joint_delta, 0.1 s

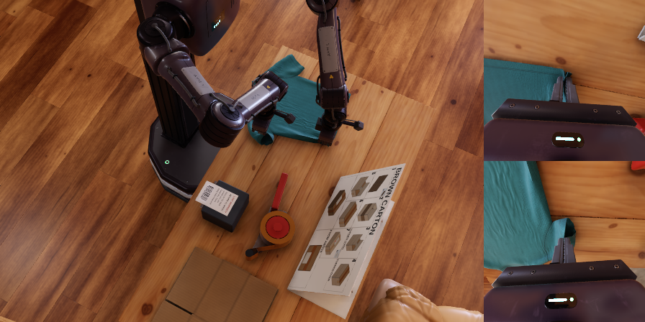R joints 90 27 -123 115 -59 -13 -17, 345 -103 55, 0 0 -100, 19 -98 0, 1. L joints 82 -6 -125 51 -58 13 -15, 539 -7 15, 0 0 -100, 20 -98 0, 5. Torso joints 775. Base. Camera 713 -864 1624, -21 36 -91, 86 51 0

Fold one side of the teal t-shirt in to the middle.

R506493510506489507515500 L509507506515495497504502 B500500500
